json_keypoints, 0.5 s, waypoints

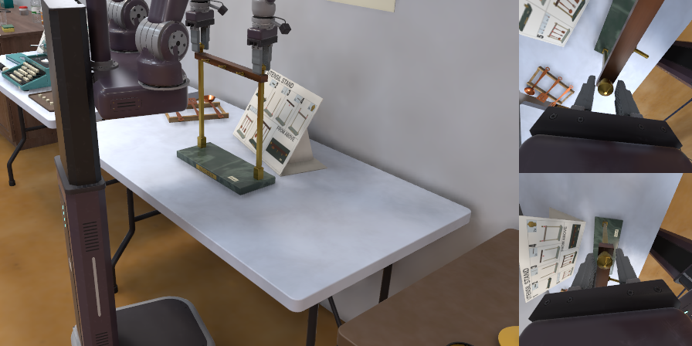R 413 -16 1160, -1 0 -100, -84 -54 1, 37. L 329 303 1159, 0 0 -100, -86 -50 1, 37. Base. Camera -328 -1590 1622, 39 82 -42, 91 -42 3
{"right": {"points": [413.9, -16.0, 1280.3, 437.4, -0.7, 1160.2, 389.1, -31.4, 1160.5]}, "left": {"points": [329.4, 303.0, 1279.2, 304.2, 288.1, 1159.3, 353.6, 317.0, 1159.0]}, "base": [0.0, 0.0, 0.000]}

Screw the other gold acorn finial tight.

{"right": {"points": [413.9, -15.1, 1280.5, 424.1, 1.4, 1160.4, 402.4, -32.5, 1160.6]}, "left": {"points": [330.3, 304.3, 1279.0, 319.0, 288.2, 1159.2, 340.4, 318.6, 1158.9]}}
